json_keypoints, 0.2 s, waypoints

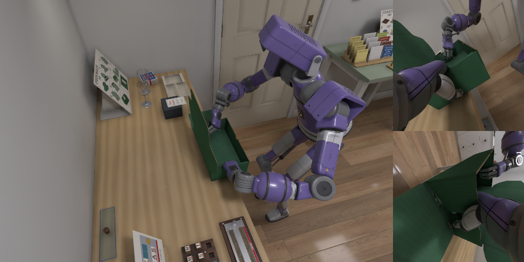R 500 -151 829, 70 -13 -71, 0 99 -17, 0, tips 16 41 124, 22 54 125, 5 51 125, -12 47 119. L 468 165 827, 1 -25 -97, 0 97 -25, 7, tips 16 -44 122, 21 -67 124, 4 -66 124, -13 -66 121. Base. Camera 781 787 1820, -17 -68 -71, -97 26 -2
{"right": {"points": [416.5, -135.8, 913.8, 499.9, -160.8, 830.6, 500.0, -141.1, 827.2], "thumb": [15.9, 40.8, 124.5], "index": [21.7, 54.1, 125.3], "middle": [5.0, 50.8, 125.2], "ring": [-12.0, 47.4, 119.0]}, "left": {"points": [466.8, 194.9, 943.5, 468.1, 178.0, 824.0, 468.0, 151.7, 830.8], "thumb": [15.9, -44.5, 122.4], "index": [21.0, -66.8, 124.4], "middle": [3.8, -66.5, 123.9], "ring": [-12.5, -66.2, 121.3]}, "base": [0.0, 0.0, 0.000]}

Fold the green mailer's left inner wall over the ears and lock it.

{"right": {"points": [417.6, -134.6, 910.2, 500.8, -159.5, 826.8, 500.8, -139.8, 823.4], "thumb": [15.7, 71.7, 108.6], "index": [19.1, 33.3, 115.1], "middle": [4.6, 44.4, 121.1], "ring": [-11.8, 46.1, 118.2]}, "left": {"points": [467.0, 197.2, 916.5, 466.9, 176.4, 797.9, 466.9, 157.1, 802.9], "thumb": [15.9, -51.4, 120.4], "index": [21.0, -62.0, 124.4], "middle": [4.5, -67.2, 123.9], "ring": [-12.5, -65.4, 121.2]}}
